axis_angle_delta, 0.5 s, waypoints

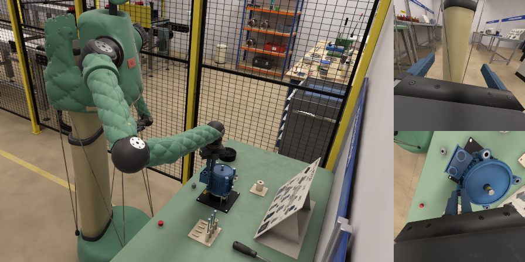R 598 -239 190, -1 0 -100, 90 44 -1, 9. L -27 354 -4, -38 -92 4, -92 37 -11, 110. Base. Camera 656 -1449 1036, -10 88 -47, 99 15 7

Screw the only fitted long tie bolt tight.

right position: 0.1 -0.1 0.0; rotation: 0.02 -0.03 -1.00 9.4; gripper: 1.9
left position: 0.0 0.0 0.0
base: 0.0 0.0 0.0
